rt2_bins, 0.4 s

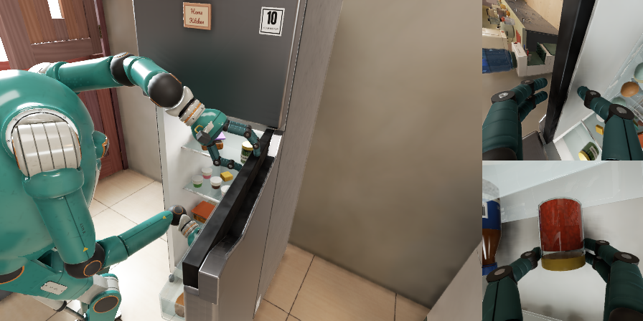R 424 -368 654, 34 -86 -38, 93 36 1, 58, tips 0 -38 145, 12 38 146, -12 36 146. L 435 -417 1076, 63 -48 -61, -49 37 -79, 46, tips 0 32 145, 12 -31 147, -12 -31 147. Camera 104 -850 1367, 52 71 -48, 83 -56 8

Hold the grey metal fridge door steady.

0 128 128 105 131 131 128 168 128 128 128 128 128 128 128 128 128 128 127 128 128 128 128 210 128 122 126 128 133 127 128 133 127
